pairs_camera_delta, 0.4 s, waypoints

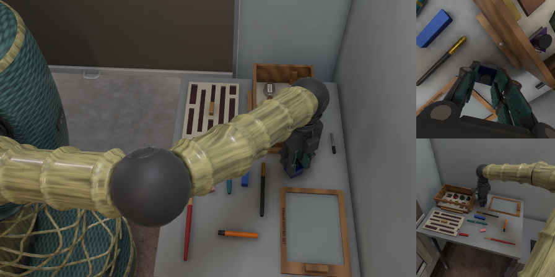R 217 56 1262, 1 62 78, 88 -37 28, 33. Camera 1074, -1 -62 -78

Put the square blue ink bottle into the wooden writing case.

position x=+0 y=-1 z=+0 rotation rx=+0.5 ry=+0.4 rz=+0.4 grip=-33
